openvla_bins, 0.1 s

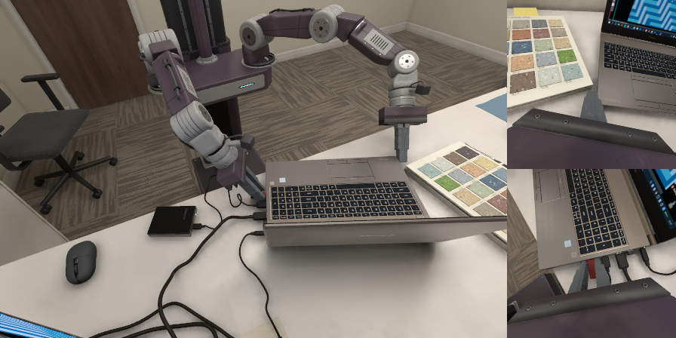R 15 61 683, 53 60 60, -1 72 -70, 16. L 421 -31 736, 0 100 1, -99 0 12, 0. Camera 555, -8 -70 -71

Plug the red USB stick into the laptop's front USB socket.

127 128 128 128 128 128 0 128 128 128 128 128 128 0
